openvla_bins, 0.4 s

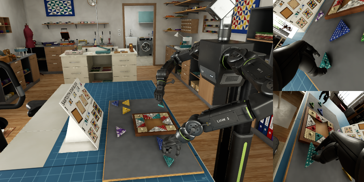R 169 79 1334, 2 94 33, -33 32 -89, 4, tips 12 25 105, 14 47 106, 6 37 55, -8 35 49, -18 34 44. L 148 280 850, 2 94 33, 91 12 -40, 24, tips 13 -14 104, 13 -64 105, 5 -37 63, -8 -34 55, -18 -33 50. Base. Camera 597, -2 -94 -33

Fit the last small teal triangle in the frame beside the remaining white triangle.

100 150 59 129 171 144 0 128 128 128 128 128 128 128 128 128 128 128 128 128 128 128 128 128 128 128 128 128 76 128 128 128 128 128 128 128 128 128 128 128 128 128 128 128 128 128 128
